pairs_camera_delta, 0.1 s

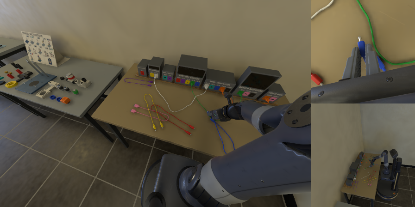R 335 62 632, -14 16 98, 96 -23 18, 11. Base. Camera 593, 0 -61 -79

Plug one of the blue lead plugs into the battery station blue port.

position x=-6 y=-5 z=+1 rotation rx=-0.1 ry=+0.0 rz=+0.0 grip=-11 | base forward=+0 left=+0 turn_left=+0.0
